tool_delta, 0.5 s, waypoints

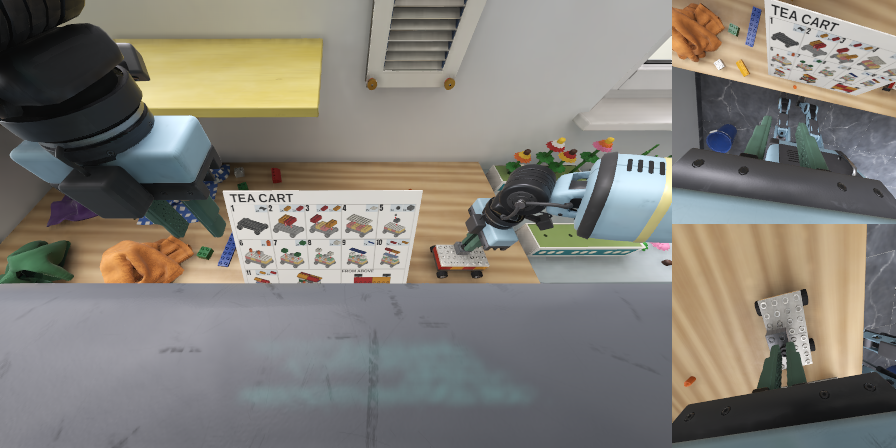R 345 515 272, 0 100 0, 0 0 -100, 8. L -162 219 140, 0 100 0, 100 0 0, 35. Base. Head 0 57. Camera 621, 0 84 55, 100 0 0

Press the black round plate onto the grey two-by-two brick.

R500499510500500500492 L500500500 B500500500 E500499
